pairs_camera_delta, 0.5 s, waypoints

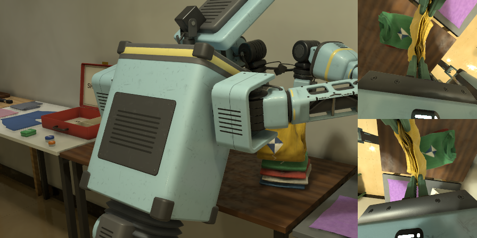R 394 -16 1381, -6 95 29, 35 -25 90, 7. L 289 -25 1416, 22 96 18, -36 25 -90, 6. Base. Camera 1408, -5 -97 -26

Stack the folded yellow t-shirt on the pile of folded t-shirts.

R: position x=+58 y=+76 z=+144 rotation rx=-24.1 ry=-3.0 rz=+8.8 grip=-1 | L: position x=+61 y=+76 z=+144 rotation rx=-23.8 ry=+1.2 rz=+9.2 grip=-2 | base forward=+0 left=+0 turn_left=+0.0
